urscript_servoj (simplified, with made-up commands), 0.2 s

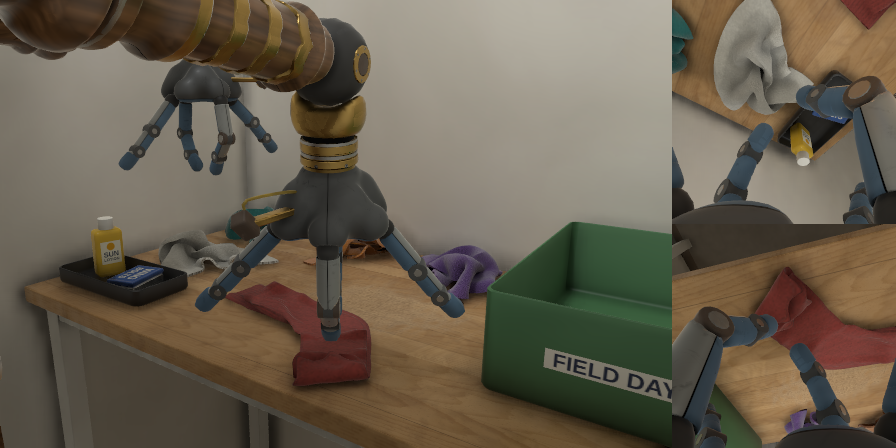R joints 10 -30 -12 111 -3 -74 -28, 333 -164 77, 12 6 -99, 87 48 14, 26, tips 0 -23 179, 146 0 158, 0 23 179, -140 0 163. L joints -48 3 48 102 -2 -104 74, 549 231 199, 0 0 -100, -26 -97 0, 41, tips 0 30 179, 146 0 158, 0 -30 179, -144 0 160. Torso joints 689. Base. Camera -181 -481 339, 83 50 -25, 52 -86 0
right: servoj([0.1664, -0.5262, -0.2155, 1.9369, -0.0495, -1.2952, -0.4839])
right: rq_move(222)
right: set_thumb([0.000, -0.023, 0.179])
right: set_index([0.146, 0.000, 0.158])
right: set_middle([0.000, 0.023, 0.179])
right: set_ring([-0.140, 0.000, 0.163])
left: servoj([-0.8322, 0.0473, 0.8366, 1.7876, -0.0411, -1.8153, 1.2960])
left: rq_move(202)
left: set_thumb([0.000, 0.030, 0.179])
left: set_index([0.146, 0.000, 0.158])
left: set_middle([0.000, -0.030, 0.179])
left: set_ring([-0.144, 0.000, 0.160])
set_torso([0.689])
set_base([0.000, 0.000, 0.0000])

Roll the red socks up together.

right: servoj([0.1621, -0.5275, -0.2106, 1.9283, -0.0467, -1.2860, -0.4924])
right: rq_move(230)
right: set_thumb([0.000, -0.020, 0.178])
right: set_middle([0.000, 0.019, 0.178])
right: set_ring([-0.145, 0.000, 0.157])
left: set_ring([-0.147, 0.000, 0.157])
set_base([0.000, 0.000, 0.0003])
